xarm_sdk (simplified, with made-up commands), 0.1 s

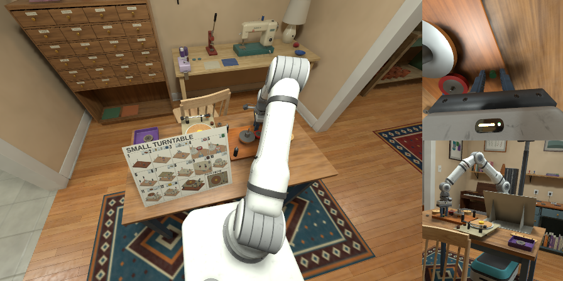R 607 -257 840, 0 0 -100, 97 -26 0, 32. Base. Head -11 51. Camera -2 136 1546, 61 -11 -78, -18 -98 0
arm.set_servo_cartesian([607.4, -257.2, 840.2, 179.9, 0.0, 75.0])
arm.set_gripper_position(250)
base.move(0.0, 0.0, 0.0)
head.move(-10.5, 51.5)

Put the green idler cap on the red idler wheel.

arm.set_servo_cartesian([607.5, -257.2, 841.3, 179.9, 0.1, 75.0])
arm.set_gripper_position(3)
base.move(0.1, 0.0, 0.0)
